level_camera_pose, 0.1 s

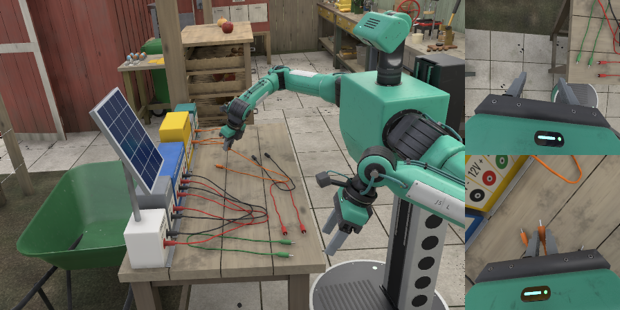R -75 694 1515, -31 91 28, 66 -1 75, 14. L 179 577 715, -42 91 5, 13 0 99, 66. Base. Camera 1610, -3 44 90, 100 8 0
R481673629469591528566499575014 L545644429458591505513500599066 B500500500

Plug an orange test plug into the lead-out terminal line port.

R481668637467591527562499579000
